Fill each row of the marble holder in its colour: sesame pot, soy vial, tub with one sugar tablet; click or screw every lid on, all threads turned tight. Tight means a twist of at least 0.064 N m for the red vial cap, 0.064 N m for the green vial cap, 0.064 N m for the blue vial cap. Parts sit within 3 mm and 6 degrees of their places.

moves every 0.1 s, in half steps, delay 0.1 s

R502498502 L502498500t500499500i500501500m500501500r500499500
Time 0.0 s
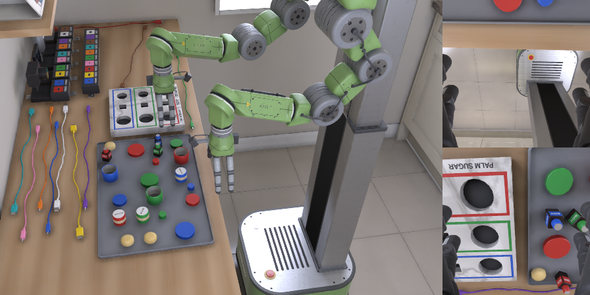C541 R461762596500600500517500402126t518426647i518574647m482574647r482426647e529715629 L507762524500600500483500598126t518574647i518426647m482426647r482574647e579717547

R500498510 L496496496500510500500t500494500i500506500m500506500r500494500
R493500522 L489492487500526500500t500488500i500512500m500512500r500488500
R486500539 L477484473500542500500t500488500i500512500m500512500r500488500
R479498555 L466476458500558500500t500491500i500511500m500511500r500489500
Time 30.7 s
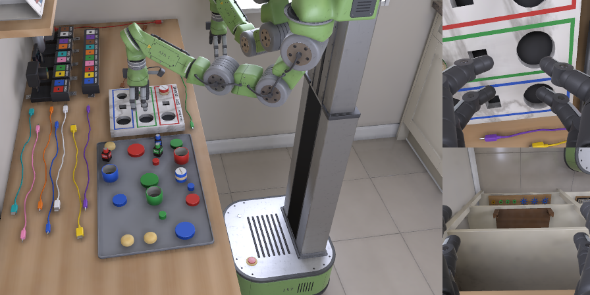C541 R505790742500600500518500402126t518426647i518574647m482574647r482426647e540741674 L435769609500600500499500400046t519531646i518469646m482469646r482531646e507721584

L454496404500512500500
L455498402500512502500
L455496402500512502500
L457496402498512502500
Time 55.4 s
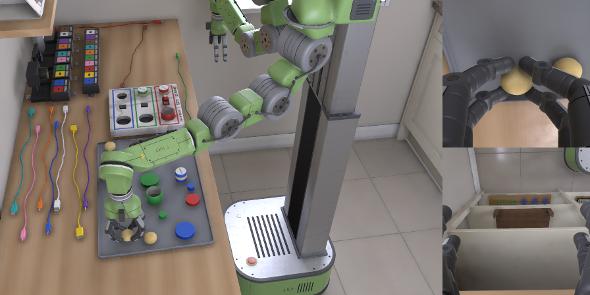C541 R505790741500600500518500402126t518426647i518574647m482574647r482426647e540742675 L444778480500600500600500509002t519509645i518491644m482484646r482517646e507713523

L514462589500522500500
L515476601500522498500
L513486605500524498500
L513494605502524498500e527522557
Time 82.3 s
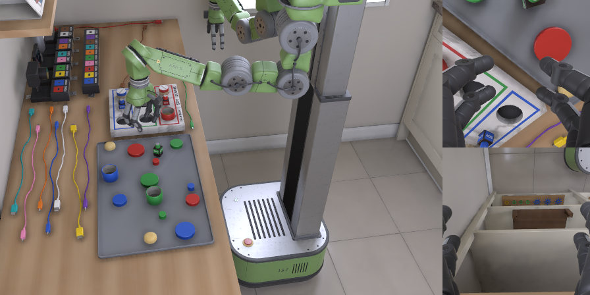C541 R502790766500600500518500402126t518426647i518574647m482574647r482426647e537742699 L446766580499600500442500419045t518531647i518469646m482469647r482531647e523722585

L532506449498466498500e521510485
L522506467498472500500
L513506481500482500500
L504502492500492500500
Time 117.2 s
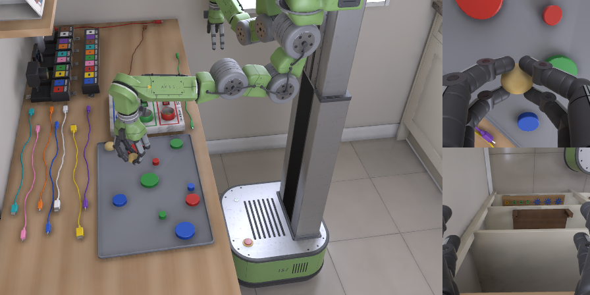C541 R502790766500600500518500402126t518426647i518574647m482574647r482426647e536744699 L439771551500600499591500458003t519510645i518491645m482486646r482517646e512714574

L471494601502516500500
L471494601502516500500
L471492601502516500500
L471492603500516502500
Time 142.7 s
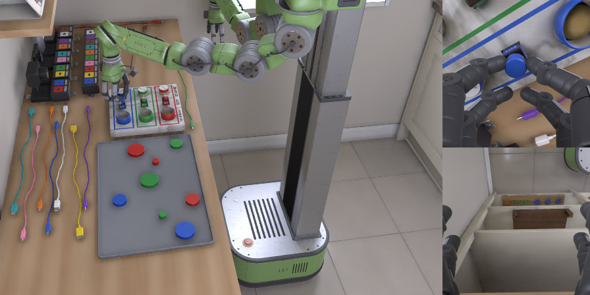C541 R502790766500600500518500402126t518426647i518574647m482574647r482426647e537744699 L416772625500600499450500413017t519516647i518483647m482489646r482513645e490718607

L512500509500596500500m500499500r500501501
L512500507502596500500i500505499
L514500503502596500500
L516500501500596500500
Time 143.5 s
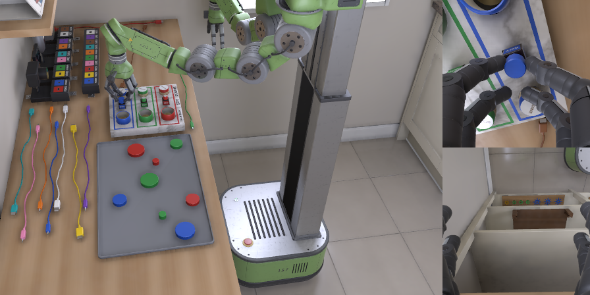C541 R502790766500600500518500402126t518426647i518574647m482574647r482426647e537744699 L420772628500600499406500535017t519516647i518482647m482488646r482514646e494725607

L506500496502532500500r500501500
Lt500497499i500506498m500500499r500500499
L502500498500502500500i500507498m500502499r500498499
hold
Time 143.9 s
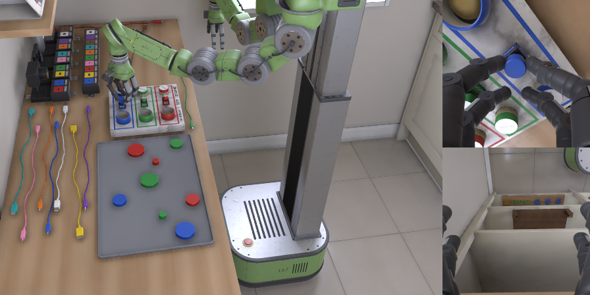C541 R502790766500600500518500402126t518426647i518574647m482574647r482426647e537744699 L421772627500600500415500553017t519516647i518482647m482488645r482514645e494726607

hold
L502498498i500505498
L502496498t500499500i500502500m500499500r500501500
L502496500500496500500t500501500i500499500
L502498502500488500500t500501500i500498500m500498500r500503500
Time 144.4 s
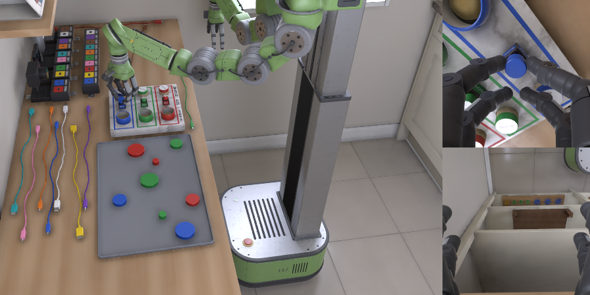C541 R502790766500600500518500402126t518426647i518574647m482574647r482426647e537744699 L421772627500600500415500552018t519516647i518482647m482488645r482513645e494726607

L500498502500470500500t500502500i500498500m500497500r500503500
L496498502500448502500t500503500i500497500m500496500r500504500
L492498502500422502500t500506500i500495500m500493501r500507501
L488498499500404500500t500506500i500495500m500492501r500507501
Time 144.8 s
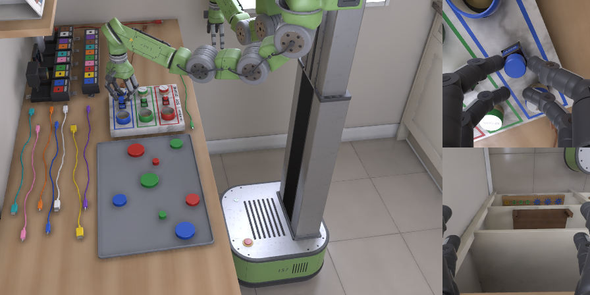C541 R502790766500600500518500402126t518426647i518574647m482574647r482426647e537744699 L420772628500600500401500517025t519520647i518479647m482485645r482517645e493723608

L486498495500394500500i500497499m500492501r500506501
L486498493500392500500r500504501
L490498492500392500500m500497501r500503501
L491498488500394502500m500498501
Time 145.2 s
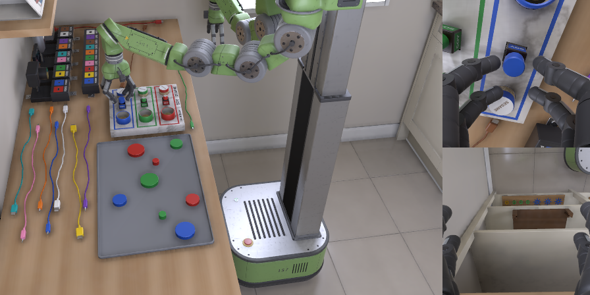C541 R502790766500600500518500402126t518426647i518574647m482574647r482426647e537744699 L416772627501600500419500441032t519524647i518476646m482477646r482523646e490717607

L495498486500394502500
L497498484500392500500e494488494
L499498484500392500500
L501498482500392500500
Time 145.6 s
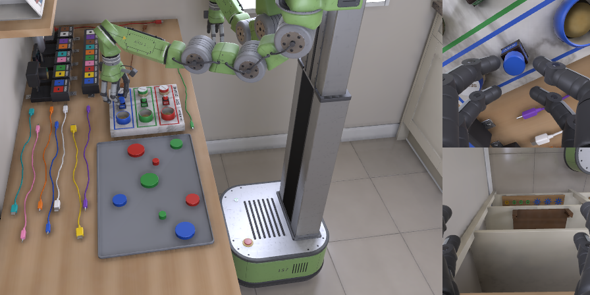C541 R502790766500600500518500402126t518426647i518574647m482574647r482426647e537744699 L415772624500600500486500401032t519524647i518476646m482476647r482524647e490714606

L505498482500392500500
L509498482500392500500
L513498485500392500500
L515498487500394500500
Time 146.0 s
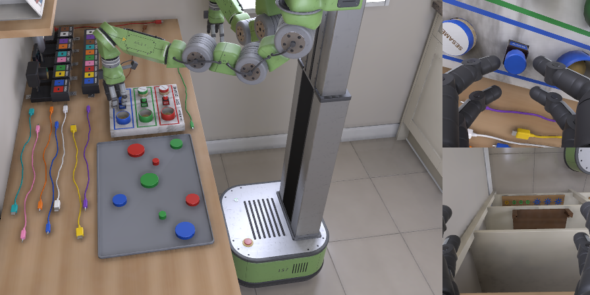C541 R502790766500600500518500402126t518426647i518574647m482574647r482426647e537744699 L416772621500600500562500421032t519524647i518476646m482476647r482524647e491711604

L517500489500394500500
L518498491500392500500
L518498495500392500500
L520498499500392500500
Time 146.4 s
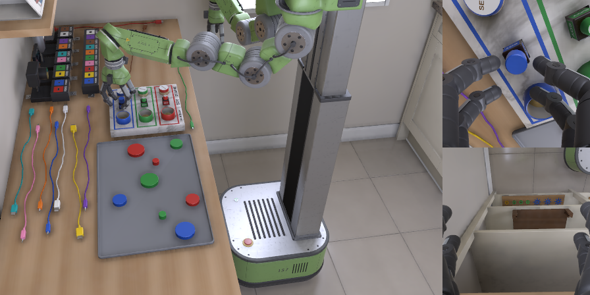C541 R502790766500600500518500402126t518426647i518574647m482574647r482426647e537744699 L419772619500600500599500489032t519524647i518476646m482476647r482524647e495709603

L520498503500392500500
L518498505500392500500
L516500509500392498500
L514500511500396498500
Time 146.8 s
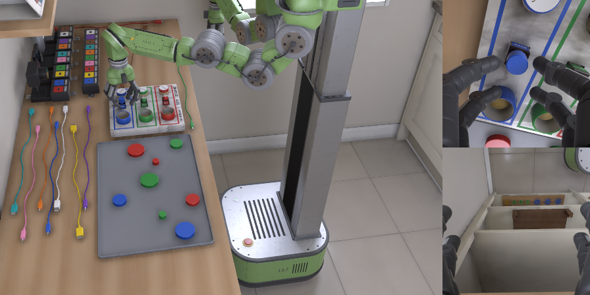C541 R502790766500600500518500402126t518426647i518574647m482574647r482426647e536744699 L422772620500600500583500556032t519524647i518476646m482476647r482524647e497707603

L510498508500412500500
L508498506500434500500
L506498502500464500500
L504498500
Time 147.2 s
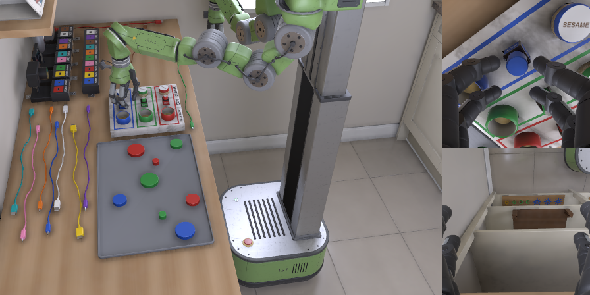C541 R502790766500600500518500402126t518426647i518574647m482574647r482426647e536744699 L423772622500600500538500593032t519524647i518476646m482476647r482524647e499708604

hold
hold
Lt500496500i500502501m500503500r500497500
L502498500t500494500i500507501m500505500r500495500
Li500504500m500505500r500495500
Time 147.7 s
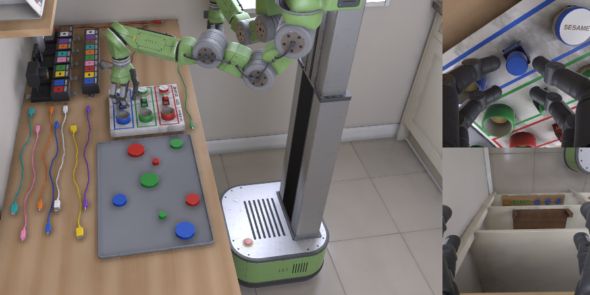C541 R502790766500600500518500402126t518426647i518574647m482574647r482426647e536744699 L423772622500600500536500593030t519522647i518476647m482477647r482523647e499708604

L502500500500502500500t500494500i500506500m500505500r500495500
L502502496500522500500i500505500m500505500r500495500
L500500492500544500500t500494498i500509497m500508497r500492497
L499500488500568500500t500489495i500517493m500515494r500485494
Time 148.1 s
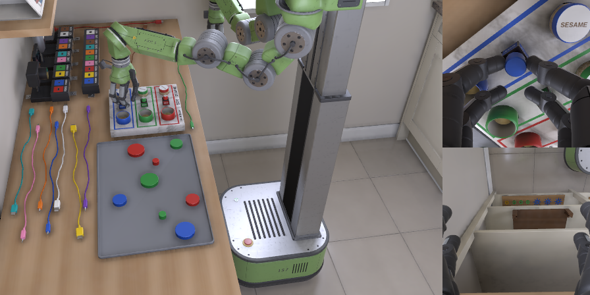C541 R502790766500600500518500402126t518426647i518574647m482574647r482426647e536744699 L423772622500600500551500586018t519516647i518482647m482484646r482516646e498708604

L495500488500588502500t500488494i500518492m500515493r500485493
L492500490500594502500t500489496i500516494m500510496r500490496
L490498490500596500500i500516494
L488498491500596500500m500504499r500496499
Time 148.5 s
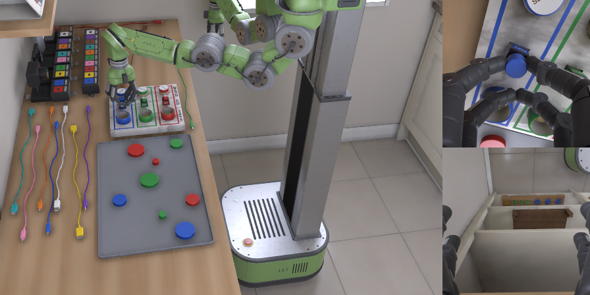C541 R502790766500600500518500402126t518426647i518574647m482574647r482426647e537744699 L421772620500600500594500535016t519515646i518484646m482494642r482506642e497711603

L488500495502596500500t499490496i500514495m500503499r500497499
L488498497502596500500t499491497i500513496m500501500r500498500
L488498499500596500500t500492497i500511496m500500501r500499500
L488498503500596500500t500493498i500510497m500499501r500501501
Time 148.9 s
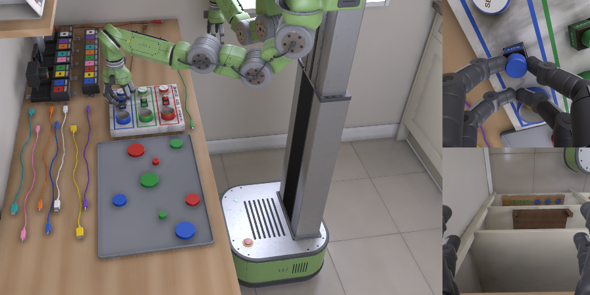C541 R502790766500600500518500402126t518426647i518574647m482574647r482426647e537744699 L418772620500600500594500465016t518516646i518483646m482493643r482507643e493712603

L490500506500596500500t500494498i500509497m500498501r500502501
L492500508500596502500t500495498i500508498m500498501r500503501
L494500510502596502500t500495498i500506498m500497501r500503501
L495500512502596500500t500496498m500496501r500504501
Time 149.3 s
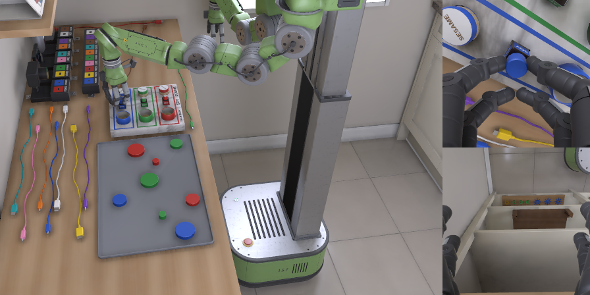C541 R502790766500600500518500402126t518426647i518574647m482574647r482426647e537744699 L416773621500600500555500417017t519516647i518483647m482491644r482509644e491713604

L497500512500596500500t500496499i500506498
L499498512500596502500i500507498m500499500r500501500
L501500512500596502500t500493498i500510497m500504499r500497499
L505500512500596500500t500492497i500511496m500505498r500495498
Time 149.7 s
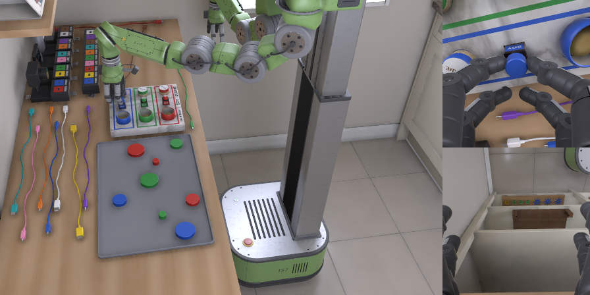C541 R502790766500600500518500402126t518426647i518574647m482574647r482426647e537744699 L415773624500600500487500401017t519516647i518483647m482488645r482511645e490715606

L507500512500596500500
L510500510500596500500t499493498m500501500r500498500
L512500509500596500500t499496499i500508498m500496502r500504502
L514500507500596500500t499497499
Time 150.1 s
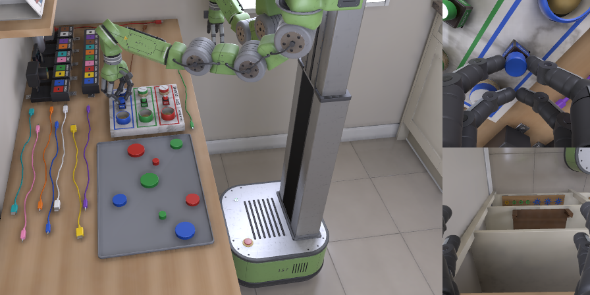C541 R502790766500600500518500402126t518426647i518574647m482574647r482426647e537744699 L416773627500600500425500434018t519516647i518481647m482492644r482507644e490717607

L514500507502596500500
L516500503502598500500
L516498501500592500500i500506498m500498500r500502500
L514498499500572500500
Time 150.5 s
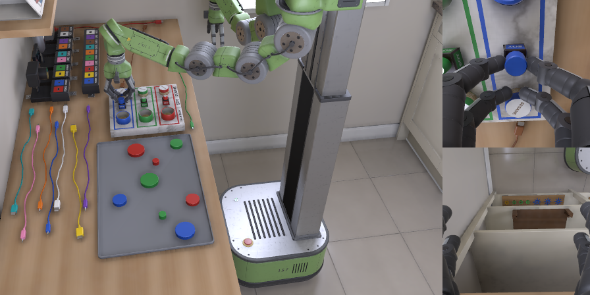C541 R502790766500600500518500402126t518426647i518574647m482574647r482426647e537744699 L419773629500600500400500507018t518516647i518482647m482488645r482511645e493722608

L510498498500548500500
L504498496500524500500t500496499i500508498m500501500r500499500
Lt500495498i500509497m500503499r500497499e496526502
Le496526502
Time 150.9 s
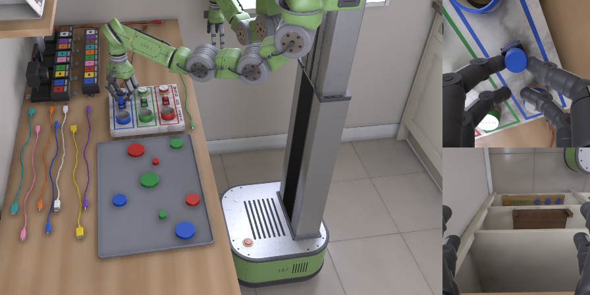C541 R502790766500600500518500402126t518426647i518574647m482574647r482426647e537744699 L420773629500600499404501530017t518516647i518483647m482488645r482512645e493724608

L502500498t500495498
Lt500496499i500507498
Lt500499499i500502499m500499500r500501500
L502498498t500501500i500499500
Lt500502500i500499500m500497501r500503501
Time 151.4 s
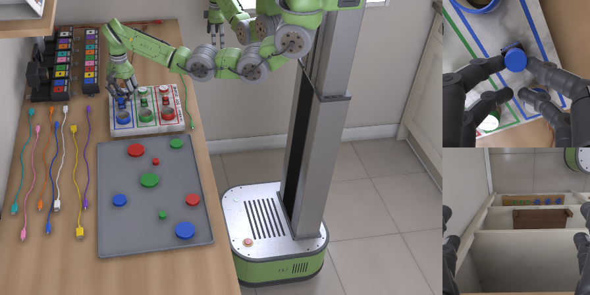C541 R502790766500600500518500402126t518426647i518574647m482574647r482426647e537744699 L420773629500600499404501529018t518516646i518482647m482489644r482510644e493723608

Lt500502500i500498500m500497500r500503500
Lt500503500i500498500m500496500r500504500
Lt500505500i500494500m500493501r500507501
Lt500510500i500490500m500487502r500514502
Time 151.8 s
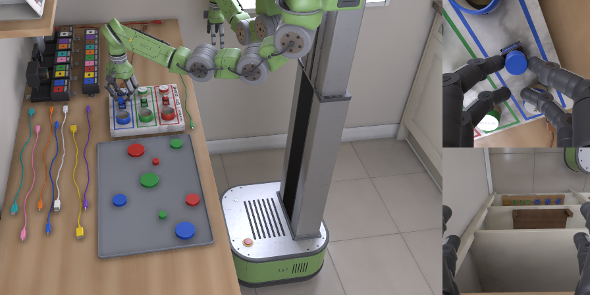C541 R502790766500600500518500402126t518426647i518574647m482574647r482426647e537744699 L420773628500600499404501529024t518519646i518479647m482485645r482514645e493723608

Lt500510500i500490500m500486502r500514502
Li500493500m500489501r500511501
Lr500507500
Lm500497500
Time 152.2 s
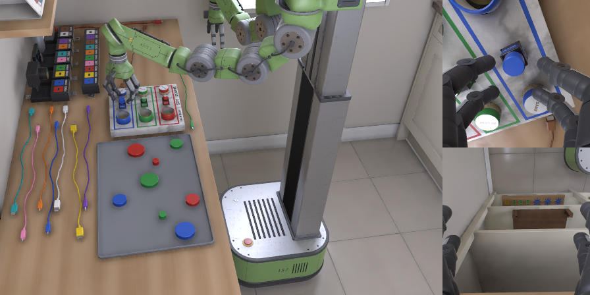C541 R502790766500600500518500402126t518426647i518574647m482574647r482426647e537744699 L420773628500600499404501529043t518529646i518470647m482472647r482528646e493724608

L504496498t500501500r500502500
L504488498m500499500
L504478496500498502500
L507472486500484500500
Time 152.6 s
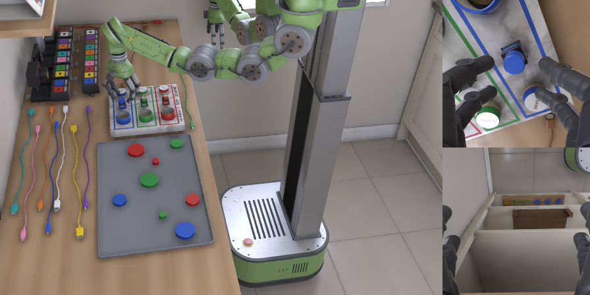C541 R502790766500600500518500402126t518426647i518574647m482574647r482426647e537744699 L420770628500600499404500529044t518530646i518470647m482471647r482530646e493723608

L511470472502466500500
L523478445500448500500
L534490421500434500500
L536498410500426500500
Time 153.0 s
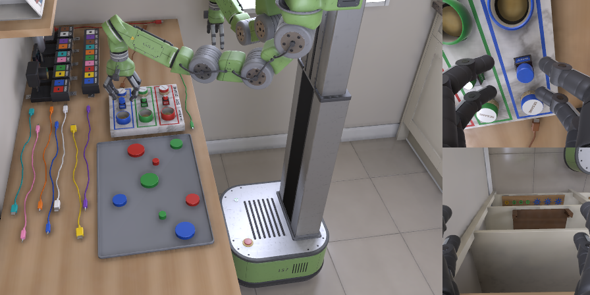C541 R502790766500600500518500402126t518426647i518574647m482574647r482426647e537744699 L423766620500600500400500500044t518530646i518470647m482470647r482530646e496722605

L536500408500424498500
L538500408500426498500
L536498410500426498500
L536500410500426498500
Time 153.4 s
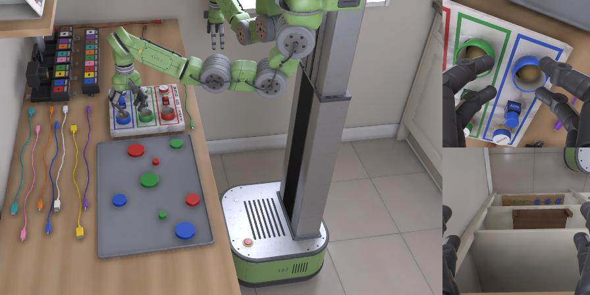C541 R502790766500600500518500402126t518426647i518574647m482574647r482426647e536744699 L431766598500600500419500441044t518530646i518470647m482470647r482530646e506725593

L536500410498426498500
L538500410498426498500
L536498410500428500500
L536500410500428500500
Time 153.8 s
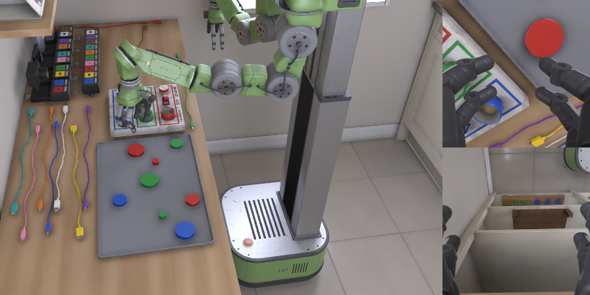C541 R502790766500600500518500402126t518426647i518574647m482574647r482426647e536744699 L439766579500600500463500407044t518530646i518470647m482470647r482530646e513724585

L536500410498426498500e523500469
L536500412498426498500
L536498412500426500500
L536498412500428500500
